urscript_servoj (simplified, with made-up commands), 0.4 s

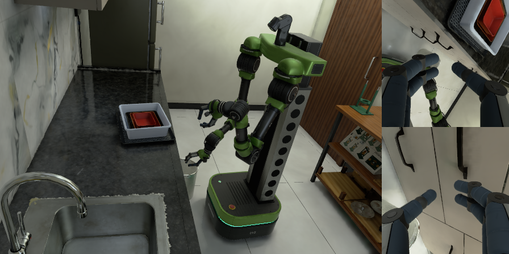R joints -39 -11 92 -11 -70 47, 455 -45 536, 82 -7 -57, 57 -5 82, 26, tips 0 -22 145, 12 21 146, -12 21 147. L joints 29 26 131 81 -100 154, 510 245 1030, 36 -48 -80, 41 -69 60, 18, tips 0 18 145, 12 -18 147, -12 -17 147. Torso joints 447. Base. Camera 938 1426 1709, -26 -83 -50, -96 24 11
right: servoj([-0.6801, -0.1899, 1.6033, -0.1924, -1.2264, 0.8125])
right: rq_move(203)
right: set_thumb([0.000, -0.022, 0.145])
right: set_index([0.012, 0.021, 0.146])
right: set_middle([-0.012, 0.021, 0.147])
left: servoj([0.5134, 0.4471, 2.2912, 1.4144, -1.7524, 2.6806])
left: rq_move(218)
left: set_thumb([0.000, 0.018, 0.145])
left: set_index([0.012, -0.018, 0.147])
left: set_middle([-0.012, -0.017, 0.147])
set_torso([0.447])
set_base([0.000, 0.000, 0.0000])

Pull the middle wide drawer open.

right: servoj([-0.6753, -0.0694, 1.4867, -0.1911, -1.2298, 0.8071])
left: servoj([0.5138, 0.4430, 2.2891, 1.4146, -1.7496, 2.6743])
set_base([0.000, 0.000, 0.0001])
